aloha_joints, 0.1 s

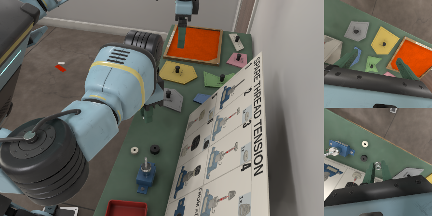R joints 129 11 -90 87 -82 91 -135, 508 7 91, 1 1 -100, -50 86 0, 19. L joints 145 39 -105 75 108 -96 34, 593 296 180, 0 0 -100, 0 100 0, 110. Torso joints 364. Camera 567 -493 602, -2 72 -69, 100 6 3
[2.537, 0.687, -1.837, 1.304, 1.890, -1.679, 0.589, 1.00, 2.247, 0.192, -1.575, 1.511, -1.434, 1.588, -2.350, 0.17, 0.364]

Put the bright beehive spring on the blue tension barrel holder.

[2.537, 0.687, -1.837, 1.304, 1.890, -1.679, 0.589, 1.00, 2.264, 0.311, -1.556, 1.584, -1.417, 1.620, -2.392, 0.08, 0.364]
